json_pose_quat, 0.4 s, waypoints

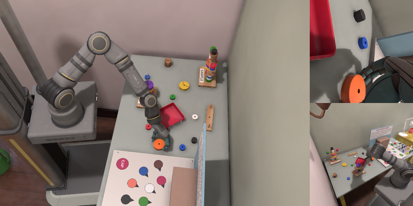R 458 -133 774, -27 -32 -91, 76 -65 0, 49, tips 13 9 104, 18 71 105, 3 70 105. Base. Camera 399 -717 1961, 4 56 -83, 100 -8 -1
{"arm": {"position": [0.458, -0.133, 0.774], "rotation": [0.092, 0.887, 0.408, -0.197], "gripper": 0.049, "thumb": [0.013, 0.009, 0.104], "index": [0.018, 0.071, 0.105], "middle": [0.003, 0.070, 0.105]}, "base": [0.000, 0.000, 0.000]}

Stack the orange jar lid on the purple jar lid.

{"arm": {"position": [0.457, -0.133, 0.780], "rotation": [0.091, 0.886, 0.409, -0.197], "gripper": 0.033, "thumb": [0.013, 0.016, 0.104], "index": [0.018, 0.067, 0.105], "middle": [0.003, 0.069, 0.105]}}
